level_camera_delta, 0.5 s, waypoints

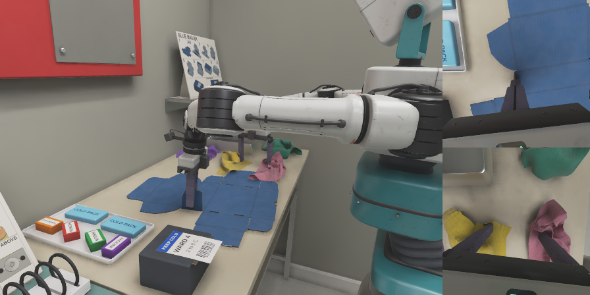R 168 414 1272, 7 99 9, 85 -1 -53, 127. L -82 401 813, -6 100 5, 26 -3 97, 2. Base. Camera 429, 1 27 96, 100 -3 0

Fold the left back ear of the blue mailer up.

R506512504500500496501 L490503485497502501498 B500500500
